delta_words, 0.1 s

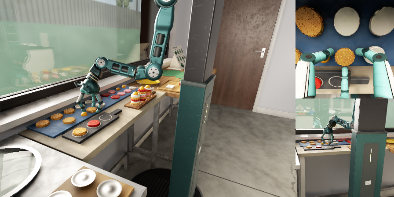R -283 400 895, 0 100 0, 82 0 57, 65, tips 0 -41 152, 35 20 152, -35 20 152. Base. Camera 426, 2 35 94, 100 -4 0

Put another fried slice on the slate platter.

R right 0 close 6t500505500i495497500m505497500 B500500500
